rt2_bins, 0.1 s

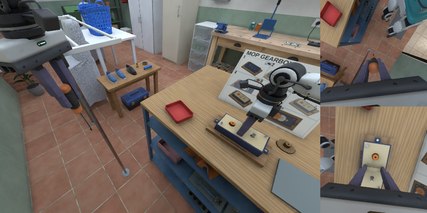R 474 -347 932, 0 0 -100, 72 -70 0, 55. L 409 270 1139, 0 0 -100, -98 18 0, 29. Camera 151 3 1370, 71 2 -70, 3 -100 0

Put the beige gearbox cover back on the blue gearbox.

0 128 128 128 128 128 128 115 128 128 128 128 128 128 255
